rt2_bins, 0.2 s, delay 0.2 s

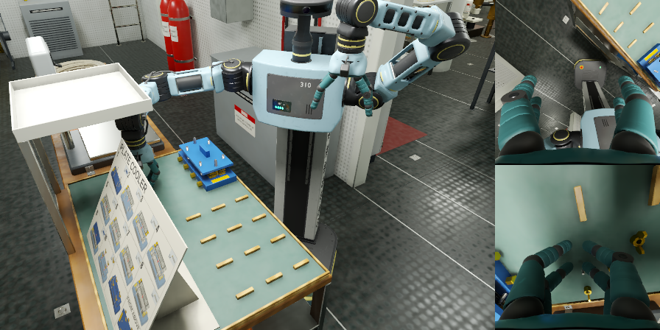R 488 -379 52, -1 0 -100, 62 -78 -1, 14, tips 19 -15 131, 19 15 131, -19 15 131, -19 -15 131. L 373 175 341, 0 0 -100, 0 -100 0, 112, tips 19 66 131, 19 -66 131, -19 -66 131, -19 66 131. Base. Camera 1203 236 710, -77 -29 -56, -34 94 -2

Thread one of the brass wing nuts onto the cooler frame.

0 136 108 130 129 128 130 222 128 128 128 128 128 128 128 128 128 128 128 128 128 128 128 128 128 128 0 128 128 128 128 128 128 128 128 128 128 128 128 128 128 128
